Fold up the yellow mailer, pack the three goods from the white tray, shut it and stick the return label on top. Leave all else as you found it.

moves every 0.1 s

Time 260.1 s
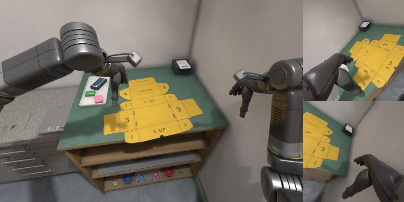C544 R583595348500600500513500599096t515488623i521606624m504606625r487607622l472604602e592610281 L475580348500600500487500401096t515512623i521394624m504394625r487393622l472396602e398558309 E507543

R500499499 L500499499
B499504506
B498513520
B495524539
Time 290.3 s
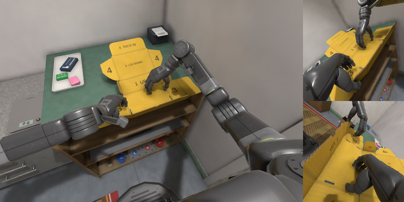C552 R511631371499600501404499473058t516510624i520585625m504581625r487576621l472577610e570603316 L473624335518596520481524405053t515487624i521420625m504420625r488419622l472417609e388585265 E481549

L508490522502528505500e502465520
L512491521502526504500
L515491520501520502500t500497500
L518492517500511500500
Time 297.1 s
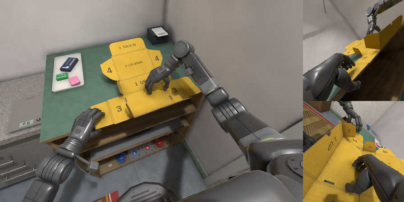C552 R511631371499600501404499473057t516510624i520585625m504581625r487576621l472577610e570603317 L449633328517575564482566427052t515487624i521420625m504420625r488419622l472417609e412627205 E481549

L501463505496517497500
L505454507494522496500
L510453508493524496500
L516456510492524497500t499499500e456443558
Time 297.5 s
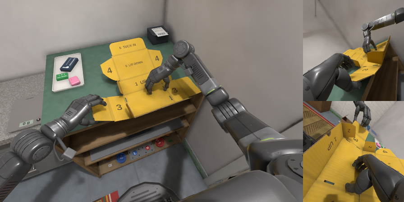C552 R512631371499600501404499473057t516510624i520585625m504580625r487576621l472577610e570603317 L454615330537578550463562431053t515487624i521420625m504420625r488419622l472417609e387609222 E481549

L521459512491524497500e475453559
L527464514491522498500e495469560
L532468516492520500500
L537474517493516504500t500498500
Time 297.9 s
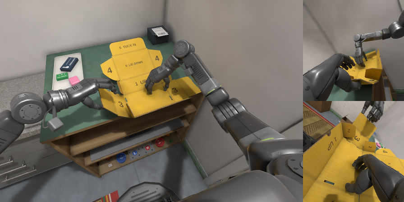C552 R512631371499600501404499473057t516510624i520585625m504580625r487576621l472577610e570603316 L466602336549583527443554437053t515488624i521420625m504420625r488419622l472417609e381594244 E481549

L541479518494511508500
L542487518495508511500
L543494519495507511500t500497500
L544502519496507512500
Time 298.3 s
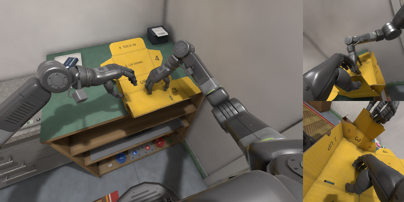C552 R512631371499600501404499473057t516510624i520585625m504580625r487576621l472577610e570603316 L483597343539591514429539442052t515487624i521420625m504420625r488419622l472417609e392588267 E481549

L540507517498506511500
L507503503501501502500
L467496485503495491500e475509471
L440499474505490485500e456518443
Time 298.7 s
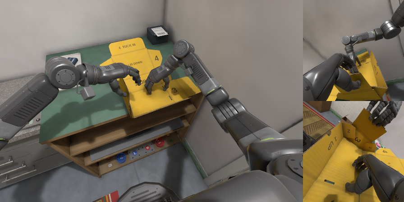C552 R511631371499600501404499473057t516510624i520585625m504580625r487576621l472577610e569603316 L481598342539591516430541442051t515486624i521420625m504420625r488419622l472417609e394587270 E481549

L438507472506489484500e460521433
L445520474507487487500t501500500e470521432
L452526476508486491500t500501500
L462512479506490495500
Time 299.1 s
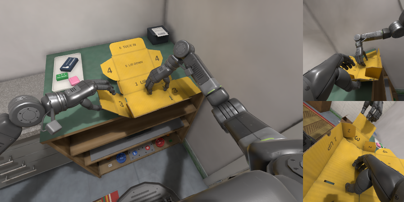C552 R512631371499600501404499473057t516510624i520585625m504579625r487576621l472577610e570603316 L460605333549581533449557436051t515486624i521420625m504420625r488419622l472417609e381594242 E481549

L472491483t500501500
L484485490
hold
L499499499
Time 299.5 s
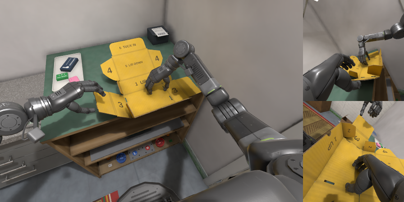C552 R512631371499600501404499473057t516510624i520585625m504580625r487576621l472577610e570603316 L455601329549580535450558436052t515486624i521420625m504420625r488419622l472417609e376591233 E481549

hold
hold
L503488492500499500500t500495500i500505500m500505500r500505500l500505500
L508476484499499501500t500489500i500511500m500510500r500511500l500511500
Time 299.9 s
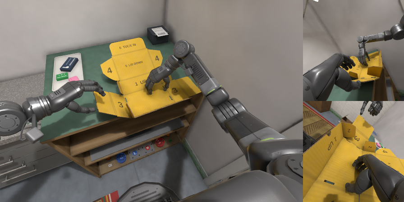C552 R512631371499600500404499473057t516510624i520585625m504580625r487576621l472577610e570603316 L456597328549580535451558435047t515484625i521422625m504422625r488422622l472420609e376591233 E481549

L517477480498495504500t500488500i500512500m500512500r500512500l500512500
L526488482496490507500t500495499i500502500m500501500r500505500l500505500
L535500484495485510500t500501500i500501500m500501500r500501500l500501500e524525536
L541507487494480512500t500500499i500501500r500502500l500501500e540534554
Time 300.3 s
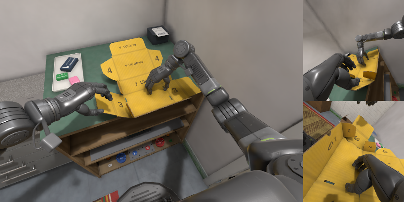C552 R512630371499600501404499473057t516510624i520585625m504579625r487576621l472577610e570603317 L467594321534587536455548425033t515477624i521429625m504429625r488430622l472428609e378591239 E481549

L544512491494476512500t501486497i500509498m500506499e554533567
L544514496496473511500t500499500i500502500m500502500e567527570
L542519501497471508500t500496500i500502500m500501500e578527561
L540522507500470504500t501486496i500508498m500504499e581525547
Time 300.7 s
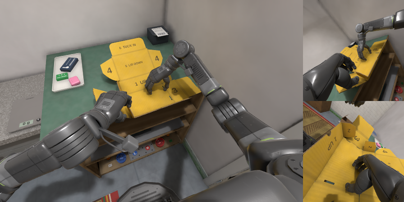C552 R511631371499600501404499473057t516510624i520585625m504580625r487576621l472577610e570603316 L483601320508592538482539410023t515471623i521434625m504432625r488432622l472430609e402604263 E481549

L539525511502469502500t500498500i500501500m500501500e579521534
L538526513503469501500t500506502i500497501
L538526514503470501500t499511503e573506520
L535525515503472501500
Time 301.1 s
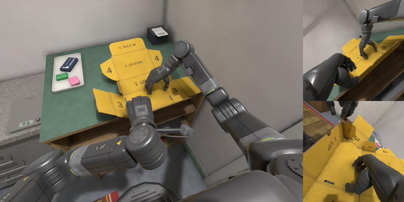C552 R511631371499600501404499473057t516510624i520585625m504580625r487576621l472577610e570603316 L498611326490590542520543412024t515472624i521433625m504433625r488432622l472430609e432611274 E481549

L527523515503477501500
L514523513502485501500
L502523513501493500500
L496522513e500502499
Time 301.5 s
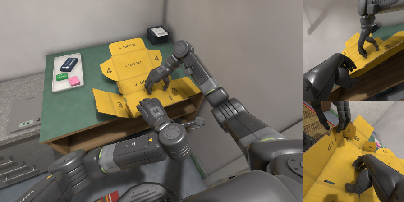C552 R511631371499600501404499473057t516510624i520585625m504580625r487576621l472577610e569603317 L503620331482589541536545418025t515473624i521433625m504433625r488432622l472430609e447612274 E481549

L493521513
L493521513500500500500
L494516510
hold
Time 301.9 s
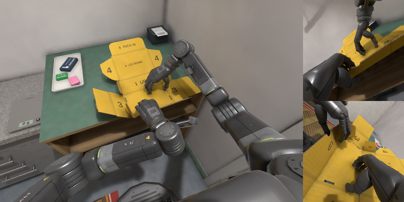C552 R511630371499600501404499473057t516510624i520585625m504579625r487576621l472577610e569603316 L501627336482589541536545418025t515473624i521433625m504433625r488432622l472430609e444613273 E481549

L499501501
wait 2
R502507497499499499500 L500500500t500496500i500503500m500502501r500503500l500503500
R502501497499498498500 L500501500t500494500i500505500m500504501r500505500l500505500
R502495496 Li500505500m500505500r500505500l500505500
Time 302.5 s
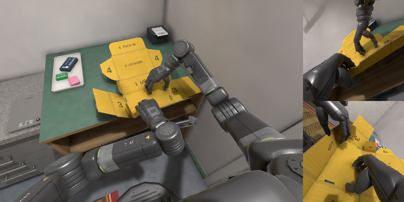C552 R511630370500600500404500472056t516511624i520585625m504580625r487576621l472577610e569602316 L501627336482589541536545418020t515470624i521436625m504435626r488435622l472432609e444613273 E481549

R501489496500498499500 L499500498501500500500t500495500i500505500m500506500r500505500l500505500
R500484497501498499500t500497500i501503500m500506500r500510500l500510500 Lt500496500i500505500m500506500r500505500l500505500
R499484497500498499500 Lt500496500i500505500m500505500r500505500l500505500
R499490498 Lt500495500i500506500m500506500r500505500l500505500
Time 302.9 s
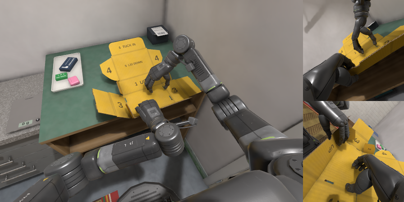C552 R512626370501600500405501469060t515509624i521585625m504584625r487583621l472586610e569601317 L501627336482589542536546419008t515465624i521442626m504442626r488441622l472439609e444614272 E481549

Ri500501500l500502499 Lt500495500i500506500m500506500r500505500l500505500
Lt500495500i500506500m500506500r500505500l501505500
R500499498l500501500 Lt500495500i500501499m500501499r500505500l501505500
Lt501489496i499506497m500503498r500506500l500507500
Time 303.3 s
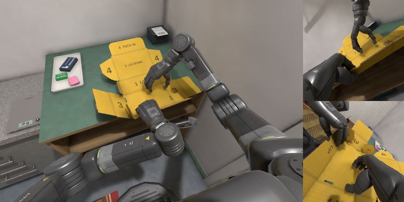C552 R512625369501600499405501469062t515508624i521586625m504585625r487586621l472588609e569600318 L501627336482589542536546419001t515462625i521446626m504446626r488447622l473445609e444614272 E481549

L500500499t503477490i499512495m500506497r500504498
R498500499500501500500 L497500500500502500500t504469484i499517493m501509496r501506497
R496500500500504500500 L492500501500504500500r501506497e488493505
R494499500500506500500 L485499503500507500500i496517493m501509496r501504498l501502499e478492505
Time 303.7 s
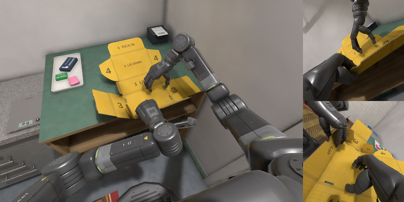C552 R511625370501600499404501471063t515508624i521586625m504585625r487586621l472588609e569600318 L500627336483589542534546418000t518461625i527449625m505448625r488449621l472450609e441613273 E481549

R493499501501508500500 L482500505500510500500t500469484m500507496e472493502
R492500501501510500500 L480500506500511500500i492515493e468495499
R491500501500511500500 L478501506500512500500i491516492m500506497
R490499501500511500500 L476501508500513500500
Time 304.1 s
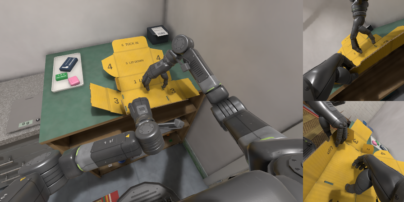C552 R508625371501600499401501484063t515508624i521586625m504585625r487586621l472588609e569602317 L493627339489589544521546414000t517460624i523448626m505448625r488449621l472451609e428611272 E481549

R489499501500512500500 L474500509500515500500
R488499501500513500500 L473501510500515500500
R488500501500513500500 L473501511500516499500
R488500501500513500500 L473501511500516499500e462480492
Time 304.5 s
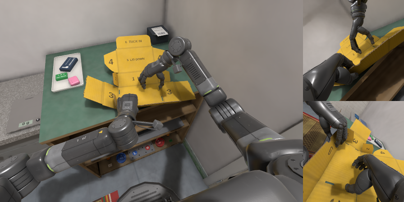C552 R504624372501600499400501502063t515508624i521586625m504585625r487586621l472588609e567604316 L483627343499589546502546411000t517460624i524447626m505448625r488450621l473452609e410606268 E481549

R488500500501513500500 L473501512500516500500i495519491r500501499
R488500500501513500500 L474501511500515500500
R488499500500512500500 L476501511500514500500
R488499501500511500500e490504498 L478501511500513500500
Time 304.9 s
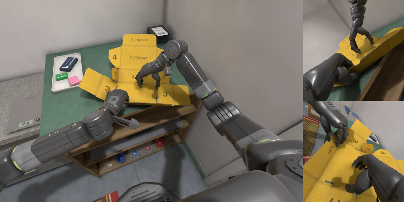C552 R499625373501600499402501520063t515508624i521586625m504585625r487586621l472588609e566606314 L474627348508589545483546413000t517460624i522447626m505448625r488450620l473452609e396597263 E481549

R489499500500510500500 L480501511500512500500
R490499500500509500500 L482501509500510500500
R492500500500508500500 L484501508500508499500
R494500500501506500500 L489501505500506499500
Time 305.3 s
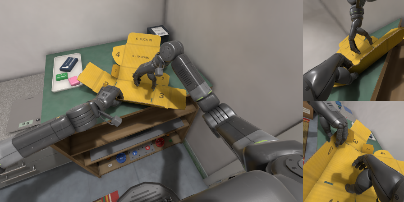C552 R496625373500600498405501533063t515508624i521586625m504585625r487586621l472588609e563607313 L467627353515589544471546416000t516460624i522447626m505448625r488450620l473452608e389590261 E481549

L494500502
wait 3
R499499498
Lt500470485i497520490r501500500
hold
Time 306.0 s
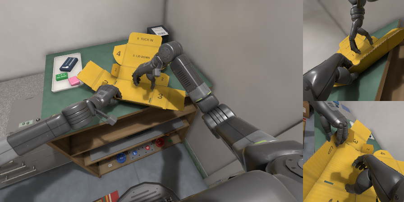C552 R495625373500600499406501535063t515508624i521586625m504585625r487586621l472588609e562608313 L466627353516589543469546417000t516460624i522447626m505448625r488449620l473452608e388589261 E481549

R498499498 L499501498 B501501498
R497499498500499500500 L498501497500499500500 B501502496
R496500498 L497500496 B501503494
R496500497500498499500 L497500496499498500500r499500500 B502504492
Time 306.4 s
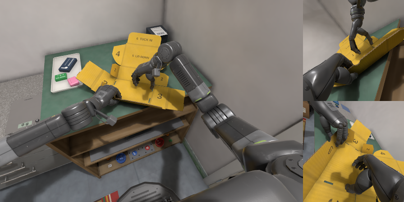C552 R494625373500600499406501534063t515508624i521586625m504585625r487586621l472588609e562608313 L465627353516589543469546417000t516460624i522447626m505448625r489449621l473452609e388589260 E481549

R495499497500498500500 L496501495 B503505491
R494499497500497500500 L496501495500498500500 B503505490
R493500497 L495501494500498500500 B503506489
R493499497500497500500 L495501493500497500500 B503507487
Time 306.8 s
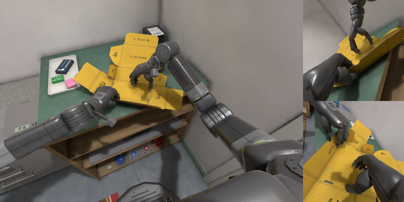C552 R492625373501600499405501531063t515508624i521586625m504585625r487586621l472588609e560607314 L463627351514589543472546416000t516459624i522447626m505448625r488449621l473452609e387590259 E481549

R492499497500497500500 L495501493500497500500 B504508485
R491500496500497500500 L494501493500497500500 B504508484
R490501496500496500500 L494501493500496500500 B505509483
R490500495500496500500 L493501492500496500500r500502499l502500500 B505509482
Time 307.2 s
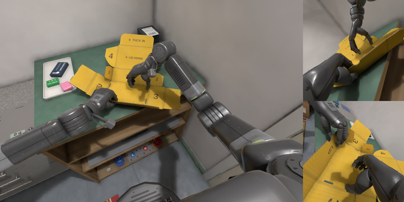C552 R488625372500600499404501526063t515508624i521586625m504585625r487586621l472588609e557607315 L461627349512589544476546414000t516459624i522447626m505448625r488449621l473452609e385592257 E481549

R490500495500496499500 L493501492500496500500 B505510481
R489500495500496499500 L493501491500496500500e501501501 B505511480
R489500495500495500500 L493501490500496500500l499500500 B506511478
R488500494500495500500 L492501490500495499500 B506511477
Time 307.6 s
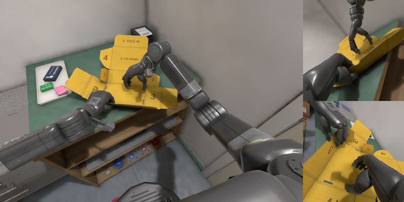C552 R484625371501600499402501520063t515508624i521586625m504585625r487586621l472588609e553606316 L458627346509589545481546413000t516460624i522447626m505448625r487449620l474451609e383592254 E481549

R488501495500495500500 L493501491500495499500 B506512477
R489500494500495500500 L493501490500495500500 B506512476
R488500493500495500500 L492501489500495500500 B507512475
R488500493500495500500 L493501489500495500500 B507512475
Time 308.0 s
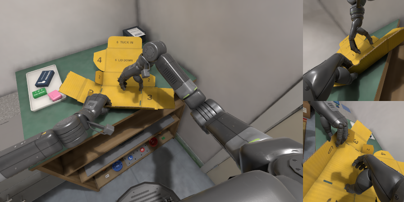C552 R480625369501600499401501514063t515508624i521586625m504585625r487586621l472588609e550605317 L455627343507589545487546412000t515460624i522447626m505448625r487449620l473451609e382594252 E481549

R488501493500495500500 L494501489500495500500 B507512475
R489500493501495500500 L494501488500495500500 B507512474
R489500492500495500500 L494501488500495500500i498521490m500506497l501501500 B507512474
R489500492500495500500 L494501488500495500500 B507512475
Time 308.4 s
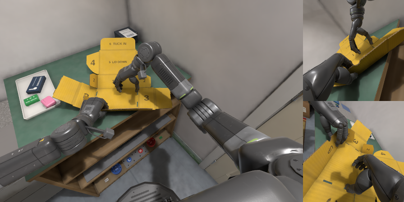C552 R475625366501600499400501506063t515508624i521586625m504585625r487586621l472588609e547605318 L452627338503589546494546411000t515460624i521447626m505448625r487449620l473451609e382596248 E481549

R489500492500495500500 L494501489500495500500 B506512475
R490501492500495500500 L494501489500495500500i500520490 B506512475
R490500492500495500500 L495501488500495500500 B507511476
R490500492500495500500 L496501488500495500500 B507511476
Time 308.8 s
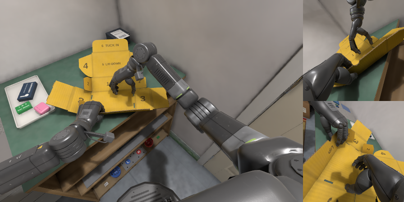C552 R471625363501600499400501499063t515508624i521586625m504585625r487586621l472588609e544604318 L450627334500589546500546411000t514459624i519447626m504448625r487449620l473451609e382597246 E481549

R490500493500495500500 L496501490500495500500 B506511477
R491501492500496500500 L496501490500495500500 B506511478
R491500491500496500500 L496500489500495500500e505503505 B506511479
R491501492500496500500 L496500489500496500500e504503505 B505510479
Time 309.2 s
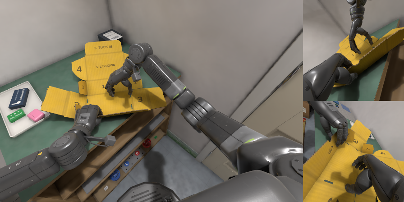C552 R467625360501600499400501493063t515508624i521586625m504585625r487586621l472588609e542604318 L449627330496589546506546411000t514459624i519447626m504448625r487449620l473451609e382599244 E481549

R492500493500496500500 L496501490500496500500 B505510480
R493500493500496500500 L497501490500496500500 B505509482
R493500494500496500500 L497500492500496500500 B505509483
R493501494500497500500 L497501492500497499500 B504508484
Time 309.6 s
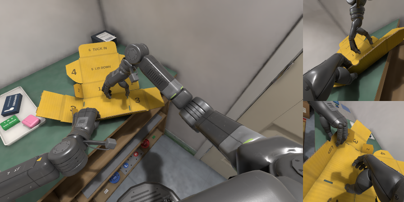C552 R464625358501600499401501487063t515508624i521586625m504585625r487586621l472588609e540604318 L448627326494589545511546412000t514459624i519447626m504448625r487449620l473451609e382600242 E481549

R494500494500497500500 L498501493500497499500 B503507485
R495500494500497500500 L498501493500497500500t503471486i500520491l500501499 B503506487
R496500494 L499501494 B503506489
R496501495500498500500 L498501494500498500500 B503505490
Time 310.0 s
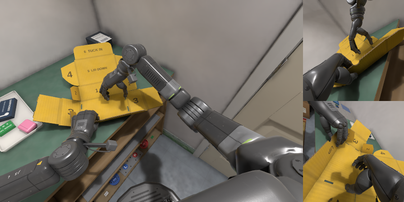C552 R462624356501600499401501483063t515508624i521586625m504585625r487586621l472588609e538603318 L447627324492589545514546412000t515459624i521447626m504448625r487449620l473452608e382601242 E481549

R496501496 L497501495500498500500 B502504492
R498500497500498500500 L498501496 B502503493
R498500497 L499501497500499500500 B501503495
B501502497
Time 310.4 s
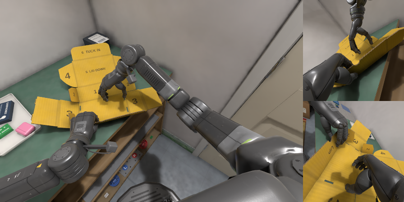C552 R462624355501600499402501481063t515508624i521586625m504585625r487586621l472588609e538603317 L447627323491589545516546413000t515459624i521447626m504448625r487449620l473452608e383601241 E481549

hold
hold
hold
L499500499
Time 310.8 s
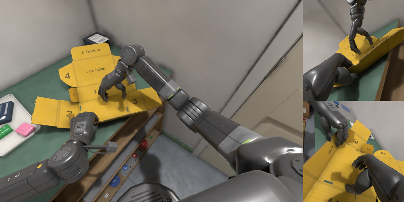C552 R462625355501600499402501481063t515508624i521586625m504585625r487586621l472588609e538603317 L447627323491589545516546413000t515459624i521447626m504448625r487449620l473452608e383601241 E481549

Li498521490m500505498 E511502
E534506
E558511
E567512
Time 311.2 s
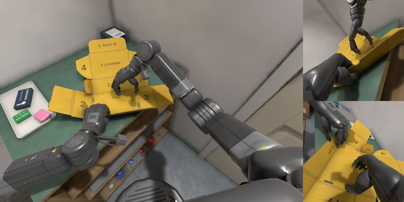C554 R479624360501600499400501495063t515508624i521586625m504585625r487586621l472588609e549603312 L460627330498589546503546411000t515459624i521447626m504448626r487449620l473452608e385601258 E489550

E554510
L499501499
hold
hold
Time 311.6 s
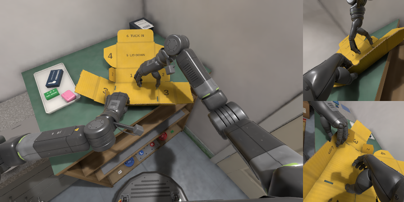C555 R498624362501600499400501510063t515508624i521586625m504585625r487586621l472588609e560603304 L475626335505589546490546412000t515459624i521447626m504448626r487449620l473452608e390601276 E498552

hold
hold
hold
R498508498501499500500e511502497
R498516497501498500500e515503496
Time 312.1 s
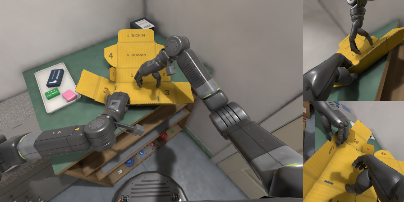C555 R498626362501600499400501509063t515508624i521586625m504585625r487586621l472588609e561603304 L475626335505589546490546412000t515459624i521447626m504448626r487449620l473452608e390601276 E498552

R499519497e514505495
R499516498501499501500e509506494
R499513498
R500512499
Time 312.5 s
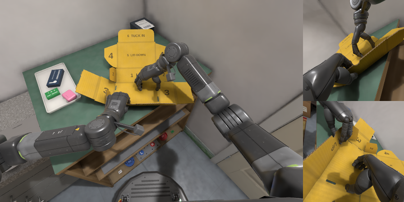C555 R498630362499600501400499508062t515507624i521585625m504585625r487586621l472588609e563604303 L475627336505589546490546412000t515459624i521447626m504448626r487449620l473452608e390601276 E498552

R500513499t500501501
hold
hold
Lt501485495i499511496m500503499l501500500
